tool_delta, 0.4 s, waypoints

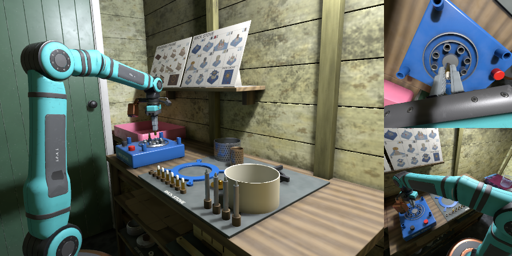R -203 232 1288, 0 100 -1, -14 -1 -99, 11. Camera 391, -1 18 98, 100 4 0

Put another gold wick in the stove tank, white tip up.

R489458512501500493497
